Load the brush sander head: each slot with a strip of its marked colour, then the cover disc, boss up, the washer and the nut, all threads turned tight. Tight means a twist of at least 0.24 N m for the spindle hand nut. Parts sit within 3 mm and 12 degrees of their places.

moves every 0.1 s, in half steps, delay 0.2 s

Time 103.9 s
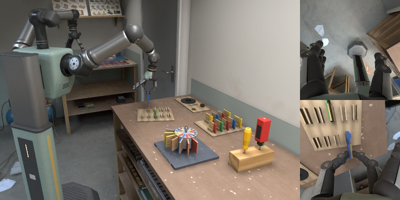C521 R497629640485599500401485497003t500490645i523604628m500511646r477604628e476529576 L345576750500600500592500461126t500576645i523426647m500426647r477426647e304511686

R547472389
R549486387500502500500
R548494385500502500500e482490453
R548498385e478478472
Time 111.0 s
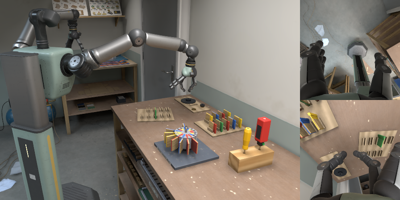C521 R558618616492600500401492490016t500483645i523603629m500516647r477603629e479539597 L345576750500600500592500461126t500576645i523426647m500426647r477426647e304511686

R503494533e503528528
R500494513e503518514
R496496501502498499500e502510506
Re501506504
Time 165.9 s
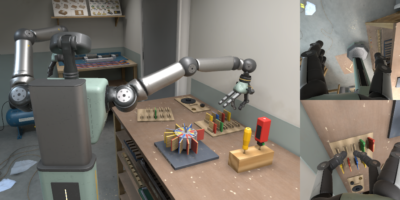C521 R614631585487599494406486468015t500483645i523603629m500516647r477603629e536566560 L335601653500600500600500507126t500576645i523426647m500426647r477426647e324535573

B511503518
hold
L505502490
hold
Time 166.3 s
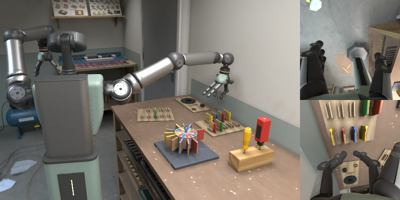C521 R607630605487599494409486462015t500483645i523603629m500516647r477603629e531567575 L323600652500600501599500514126t500576645i523426647m500426647r477426647e317534573

R485498501
hold
hold
hold
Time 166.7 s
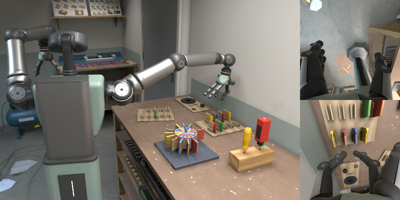C521 R607631604487599494409486462015t500483645i523603629m500516647r477603629e531567575 L324600652500600501599500514126t500576645i523426647m500426647r477426647e318535573

L501498491
hold
L498504494
R491510497
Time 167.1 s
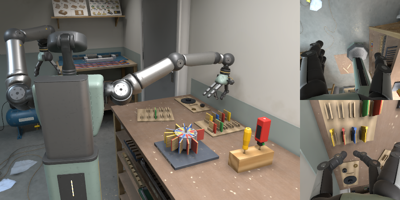C521 R607631604487599494409486462015t500483645i523603629m500516647r477603629e531567575 L324600652500600501599500514126t500576645i523426647m500426647r477426647e318535573

R493522498
R497542497
R501556497
R501554497502500499500
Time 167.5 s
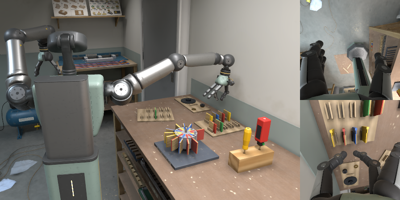C521 R608635604487599494409486462015t500483645i523603629m500516647r477603629e532569575 L324600652500600501599500514126t500576645i523426647m500426647r477426647e318535573

R497536497
R492518494
hold
R487500494
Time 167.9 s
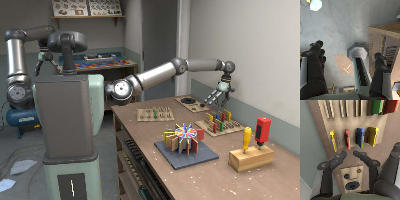C521 R610643605487599494409486462015t500483645i523603629m500516647r477603629e534574574 L324600652500600501599500514126t500576645i523426647m500426647r477426647e318535573

hold
R488500496
hold
R487502494
R487512492
